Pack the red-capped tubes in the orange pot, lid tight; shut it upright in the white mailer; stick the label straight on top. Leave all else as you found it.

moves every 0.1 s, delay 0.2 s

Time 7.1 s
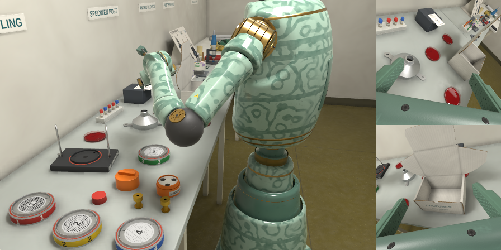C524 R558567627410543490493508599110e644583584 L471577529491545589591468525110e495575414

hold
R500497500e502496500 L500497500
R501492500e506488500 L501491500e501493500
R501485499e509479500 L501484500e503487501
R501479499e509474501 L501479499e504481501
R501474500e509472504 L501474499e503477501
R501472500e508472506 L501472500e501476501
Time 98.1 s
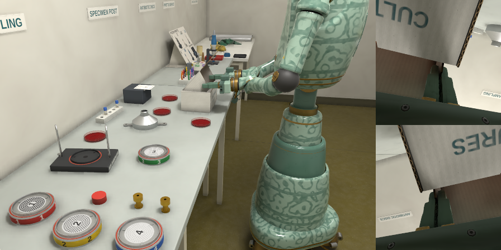C524 R530601635404508527473498404002e638576662 L519602595403509524476503403002e587574515

L500501499500500500500
hold
hold
R503499499
R517496495
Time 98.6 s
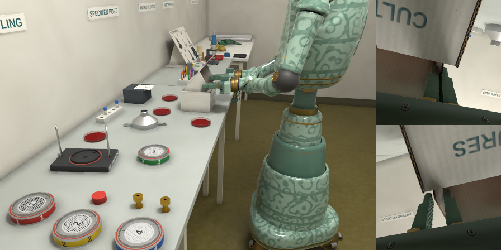C524 R530602635404508528472497404018e638576662 L518602595403508523477502403002e587574515

R531493492502499498500 L500500500
R533487499509493493500
R527480509517486487500e521483546
R519476515523482482500e510474560
R514473516526479480508e497467563
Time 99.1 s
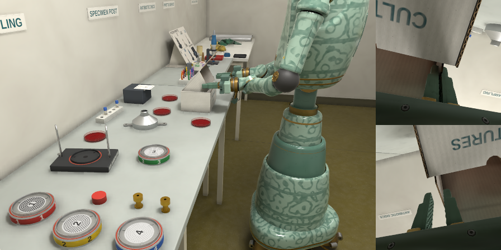C524 R541599634404512525476504403018e647575666 L518602594403508523477502403002e587574515

R506470512529478482500e485465558
R500468507532478486511e475465547
R493466503533478489500e468468537
R489465501533477490511
R487465500533477490500
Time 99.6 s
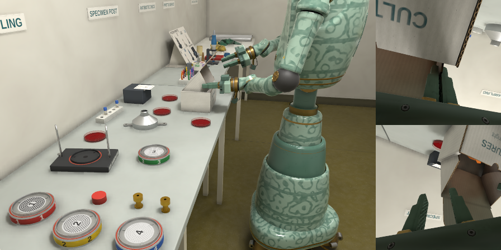C524 R547584641407537500521552417037e644558696 L518602595403508523477502403002e587574515

R487465499533478490510
R487468497533478490500
R485472493531479490500
R479479483522485493500
R473485472512491496500
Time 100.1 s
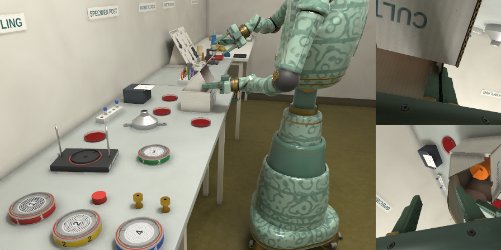C524 R541566641418557492557579478058e623543707 L518602595403508523477502403002e587574515

R469493464
R470500460501500499503e459508463
R476505460e466508463
R484508462
R501512471
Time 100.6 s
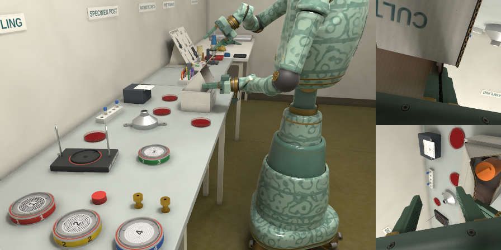C524 R525560623424565494564576506061e594543689 L518602595403508523477502403002e587574515

R517517482
R523522490
R520527493
R514532496 L500500500
R507534498
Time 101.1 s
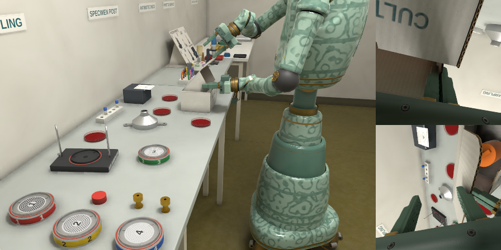C524 R528567612424564494564577506060e593549682 L519602595403508523477502403002e587574515

R499534501
R494531503
R496520503
R500506501
R505490499
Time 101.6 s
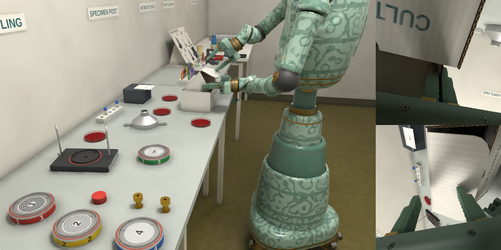C524 R530585611423564493564577506060e599554682 L519602594403508523477502403002e587574515

R509479498e497497502 L500499500500500500514
R506484499
R502494500
hold
hold
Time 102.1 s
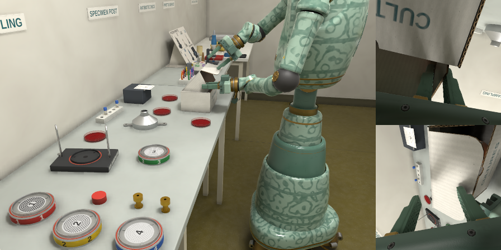C524 R532579611424564493564576506061e598553682 L519602595403508523477503403016e587574515

hold
L504500499
L521498493
L537497488e519502483
L528497490
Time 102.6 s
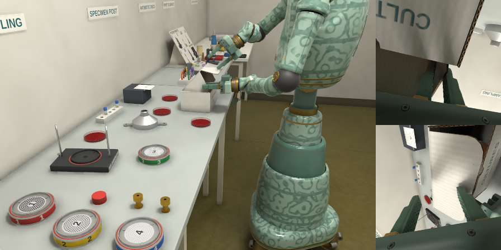C524 R532579611424565493564576506061e598553682 L522601593403509523477503403016e589574513

L510499496
hold
hold
hold
L489501487496509493531
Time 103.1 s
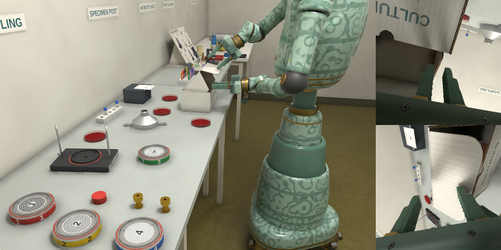C524 R532579611424564493564576506061e598553682 L529601591403508523477503403016e593575510

L478501474492518486540
L475500467491521484540e459457438
L476501470492521484534
L473501483494516488500
L470502498496510492500
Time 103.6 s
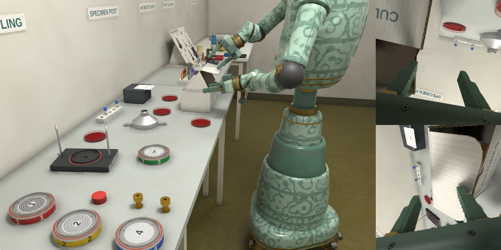C524 R532579611424564493564576506061e598553682 L520602578418533547451499413090e577558487

L467503511
L468504517499501499500
L479505515
L490507509e492502512
L497511504
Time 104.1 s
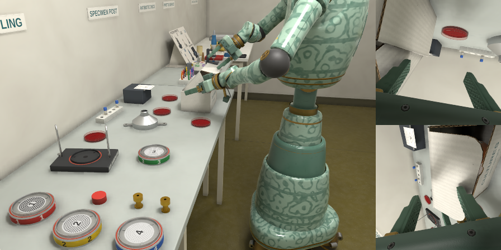C524 R532579611424564493564576505061e598553682 L504604583425540552443500418090e567554491

L500512501
L501508500
hold
hold
L501506500
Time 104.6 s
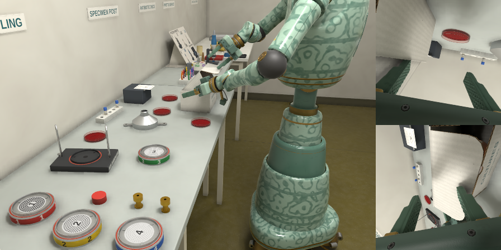C524 R532579611424564493564577506061e598553682 L503607584425539553443501418090e567556493

L501508500
hold
hold
R493508497
R487515494
R483517493
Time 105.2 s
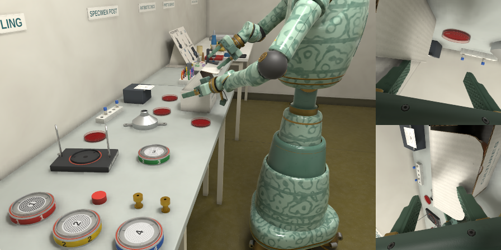C524 R532579611424564493564577506061e598553682 L503607584425539553443502418090e567556493

R481516493
R480514496
R481513497499499501495
R490515499
R500517500500500500495
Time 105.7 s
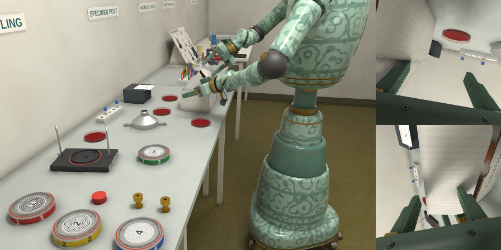C524 R524587608424565494564576506061e595553678 L503607584425539553443502418090e567556493

R505518500
R506518500500500500497
R507518501500500499500
R508517504500500497500
R510511511501500492500
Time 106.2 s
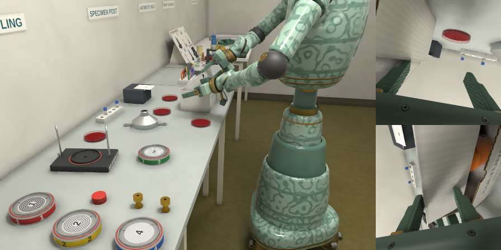C524 R524597607424564493564577506049e597556676 L503607584425539553443502418090e567556493

R513505517502500487500e499491513
R510504514502500484500
R506506507501500484500
R503505502501500490500
hold
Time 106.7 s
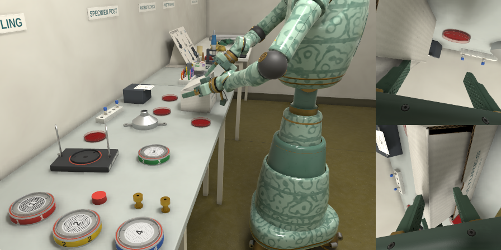C524 R530601612438578494578562507049e596553680 L503607584425539553443502418090e567556493

R500501500500501499500
hold
R500500501500500499500
hold
hold
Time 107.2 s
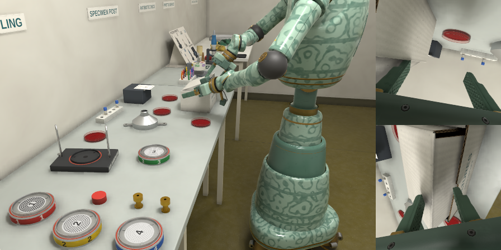C524 R530602612442582495581558507049e595553679 L503607584425539553443502418090e567556493

R502510499500500495500
R505520498501500491500
R504523499501500493500
R503521500 L501506500
R501517500 L502501499
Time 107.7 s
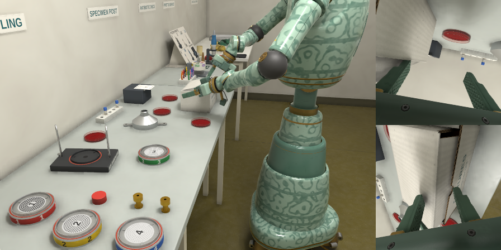C524 R531606611448585495585552508049e594553678 L503607584425539553443502418090e567556493

R500514500 L503495497
R500508500 L509490491
L516488483
L522490477
L523493476e512489475
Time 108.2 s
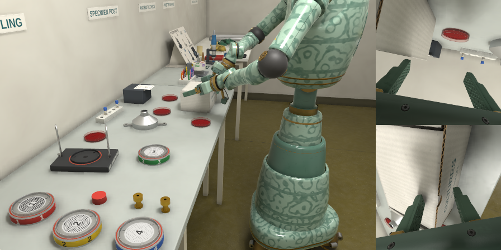C524 R532613611449586495586551508049e596555676 L506604581425540552443500418090e568553488

L515496485
hold
hold
hold
R503489500 L485495506488506508495
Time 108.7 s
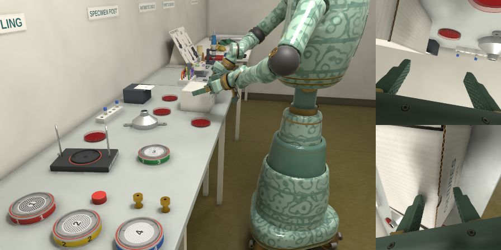C524 R532613611449586496586551508049e596555676 L513602573425541552443500418090e572550481

R506473499 L471490513475512515500
R505464499 L465487516471515518495
R505466499 L466488514470515518500e465480518
R504479499 L467487514470514518495e466478520
R501493499 L467487514471514518500e469478521
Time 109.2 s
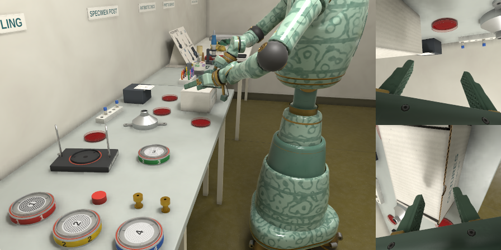C524 R534604611450587495586550508049e595554678 L503599578425542551435467432080e563547486

L466488515471515518495e472477523
L466488514471515518500e474476524
L467487514471514518495e475474526
L470488513473513516500
L481492508483508510495
